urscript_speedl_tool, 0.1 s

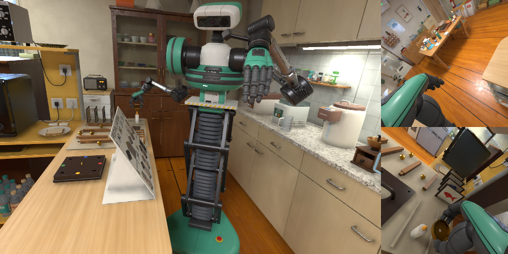R -392 395 1609, -1 100 2, -99 -1 -13, 41, tips 16 18 124, 24 74 125, 6 73 126, -10 42 56, -22 42 51. L 174 99 625, 0 100 0, 23 0 97, 96, tips 15 12 123, 21 -106 124, 4 -106 125, -13 -107 122, -28 -104 102. Base. Camera 1367, 2 32 95, 100 -6 0

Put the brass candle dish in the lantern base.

speedl(in_tool([0.200, 0.073, -0.101, -0.09, 0.04, -0.55]), a=5) # right
rq_move(184) # right
set_thumb([0.000, 0.000, 0.000]) # right
set_index([0.000, 0.000, 0.000]) # right
set_middle([0.000, 0.000, 0.000]) # right
set_ring([0.000, 0.000, 0.000]) # right
set_little([0.000, 0.000, 0.000]) # right
speedl(in_tool([0.000, 0.000, 0.000, 0.00, 0.00, 0.00]), a=5) # left
rq_move(0) # left
set_thumb([0.000, 0.000, 0.000]) # left
set_index([0.000, 0.000, 0.000]) # left
set_middle([0.000, 0.000, 0.000]) # left
set_ring([0.000, 0.000, 0.000]) # left
set_little([0.000, 0.000, 0.000]) # left
set_base([0.000, 0.000, 0.00])
